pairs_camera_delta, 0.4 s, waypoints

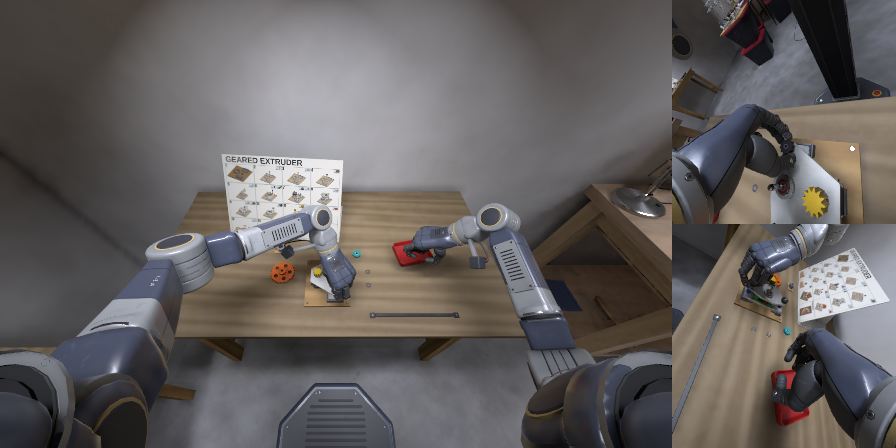R 250 106 703, 0 64 77, -94 -26 21, 11, tips 18 28 106, 17 66 107, 6 43 74, -10 40 66, -22 39 59. L -2 195 703, 0 64 77, -57 -63 53, 21, tips 15 -28 124, 24 -63 126, 7 -65 125, -10 -40 66, -21 -39 60. Base. Head 0 50. Camera 734, 0 -64 -77

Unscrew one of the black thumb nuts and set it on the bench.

R: position x=+0 y=+0 z=+0 grip=-1 thumb thumb_x=+0 thumb_y=+0 thumb_z=+0 index index_x=+0 index_y=+0 index_z=+0 middle middle_x=+0 middle_y=+0 middle_z=+0 ring ring_x=+0 ring_y=+0 ring_z=+0 little little_x=+0 little_y=+0 little_z=+0 | L: position x=+1 y=+0 z=-1 rotation rx=+0.1 ry=-6.6 rz=-7.8 grip=-16 thumb thumb_x=+0 thumb_y=-6 thumb_z=-1 index index_x=+0 index_y=+4 index_z=-1 middle middle_x=+0 middle_y=+3 middle_z=+0 ring ring_x=+0 ring_y=+0 ring_z=-1 little little_x=+0 little_y=+0 little_z=-1 | base forward=+0 left=+0 turn_left=+0.0
